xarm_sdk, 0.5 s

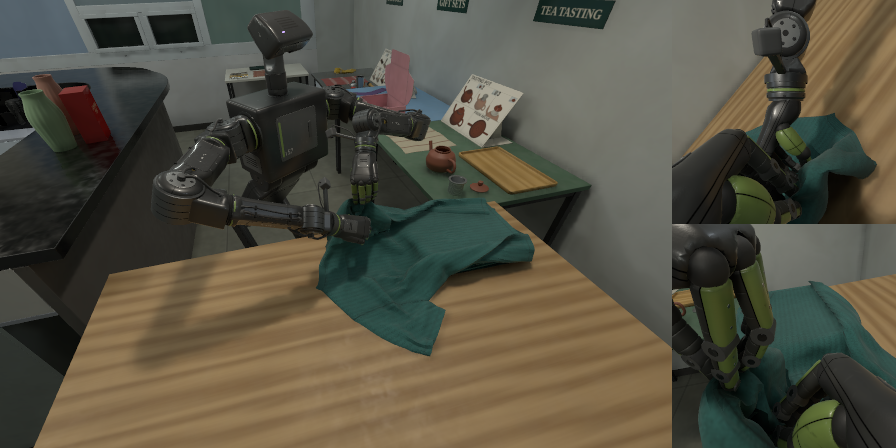R 398 -47 904, -38 58 -72, 84 55 0, 0, tips 13 36 125, 23 47 124, 4 49 126, -13 47 122, -27 49 109. L 375 -25 983, 1 0 -100, -58 82 0, 0, tips 15 -37 125, 21 -52 126, 2 -51 126, -12 -47 122, -28 -49 110. Base. Camera 841 -605 1488, -54 56 -63, 73 68 -3
right.set_servo_cartesian([398.2, -46.6, 903.9, 179.9, -44.1, 123.1])
right.set_gripper_position(0)
right.move_thumb(13.5, 35.7, 125.3)
right.move_index(22.9, 46.6, 124.4)
right.move_middle(4.2, 48.6, 126.0)
right.move_ring(-12.7, 47.0, 121.7)
right.move_little(-27.2, 49.2, 109.3)
left.set_servo_cartesian([374.6, -24.8, 983.2, 180.0, 0.4, -144.7])
left.set_gripper_position(0)
left.move_thumb(14.8, -36.6, 125.5)
left.move_index(20.6, -51.8, 126.0)
left.move_middle(1.9, -51.1, 125.5)
left.move_ring(-12.3, -47.1, 122.0)
left.move_little(-27.9, -48.9, 109.5)
base.move(0.0, 0.0, 0.0)

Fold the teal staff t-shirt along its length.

right.set_servo_cartesian([408.7, -61.2, 910.3, 180.0, -42.8, 124.1])
right.move_thumb(16.6, 57.3, 117.6)
right.move_index(20.1, 37.7, 120.4)
right.move_middle(4.9, 42.4, 123.0)
right.move_ring(-12.7, 47.5, 121.7)
right.move_little(-27.1, 49.1, 109.3)
left.set_servo_cartesian([364.2, -14.3, 968.2, 179.8, 0.5, -146.6])
left.move_thumb(19.4, -75.0, 106.5)
left.move_index(18.5, -30.3, 116.2)
left.move_middle(4.5, -40.6, 119.8)
left.move_ring(-12.3, -47.2, 121.9)
left.move_little(-27.8, -49.3, 109.5)
